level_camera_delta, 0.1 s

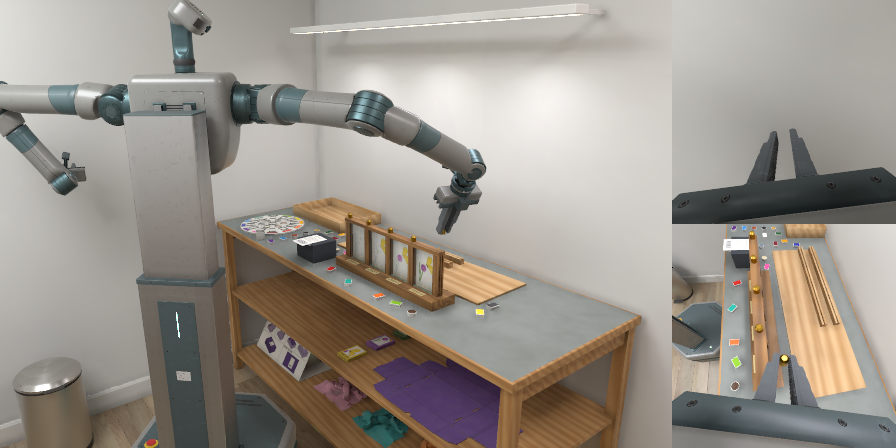R 323 535 1658, -17 86 47, 94 0 34, 17. L -1056 415 2168, -36 -4 93, 93 1 36, 22. Base. Camera 774, -1 30 96, 100 2 0

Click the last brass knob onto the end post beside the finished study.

R486497463522500508483 L500500500500500500500
